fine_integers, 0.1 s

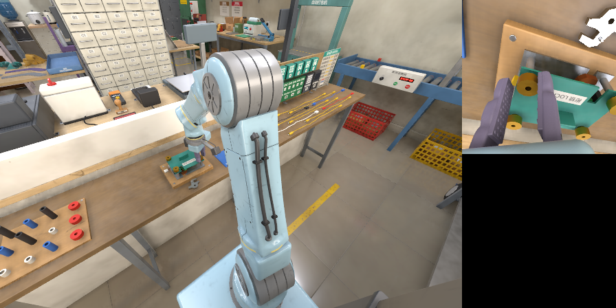R 479 -52 69, 0 0 -100, -53 85 0, 28. Base. Camera 7 136 541, 60 -44 -67, -59 -81 0
47870,-5164,6940,8715,-30181,24,2756,0,0,0

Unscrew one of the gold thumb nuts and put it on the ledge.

47161,-6568,6940,8606,-30221,54,2756,4,15,-2
